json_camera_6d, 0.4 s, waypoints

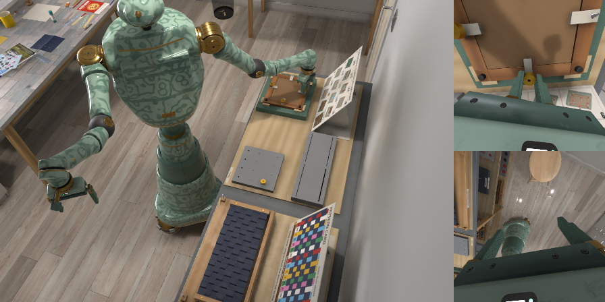R -510 183 1304, 6 61 79, -97 23 -10, 110. L 416 -333 2032, 5 61 79, 61 -65 46, 23. Base. Camera 1510, -6 -62 -79
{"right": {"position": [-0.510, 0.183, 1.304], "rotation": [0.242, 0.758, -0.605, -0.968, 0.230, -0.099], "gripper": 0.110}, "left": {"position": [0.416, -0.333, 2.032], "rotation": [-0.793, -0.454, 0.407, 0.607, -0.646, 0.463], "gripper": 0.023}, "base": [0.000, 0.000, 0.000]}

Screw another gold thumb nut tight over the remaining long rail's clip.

{"right": {"position": [-0.510, 0.183, 1.304], "rotation": [0.242, 0.759, -0.605, -0.968, 0.230, -0.099], "gripper": 0.110}, "left": {"position": [0.417, -0.329, 2.038], "rotation": [-0.793, -0.454, 0.407, 0.607, -0.646, 0.463], "gripper": 0.014}, "base": [0.000, 0.000, 0.000]}
